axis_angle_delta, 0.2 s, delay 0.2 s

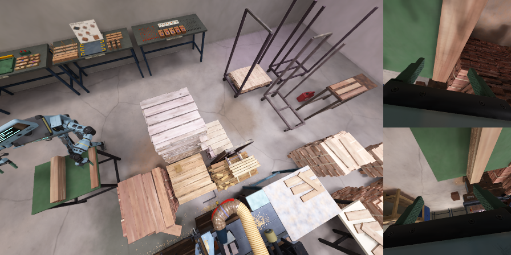R 461 -199 347, 61 0 -79, 0 100 -1, 110. L 626 356 103, 42 -2 -91, 1 100 -1, 96. Base. Camera 1272 1393 1716, -36 18 -92, 39 92 2

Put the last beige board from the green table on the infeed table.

right position: 0.0 0.0 0.0
left position: -0.1 0.0 -1.0; rotation: 0.08 1.00 -0.06 4.1
base: 0.0 0.0 0.0
